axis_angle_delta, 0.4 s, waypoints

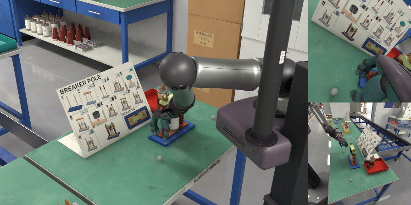R 416 230 909, 0 0 -100, 98 22 0, 35, tips 15 22 124, 24 72 125, 6 72 125, -10 40 66, -21 39 59. Camera -733 795 1756, 80 -37 -48, -42 -91 1

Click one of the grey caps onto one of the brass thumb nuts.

position: -2.2 1.4 -6.5; rotation: 0.00 0.00 1.00 11.8; gripper: 3.6; thumb: 0.0 0.0 0.0; index: 0.0 0.1 -0.1; middle: 0.0 0.0 0.0; ring: 0.0 0.0 0.0; little: 0.0 0.0 0.0
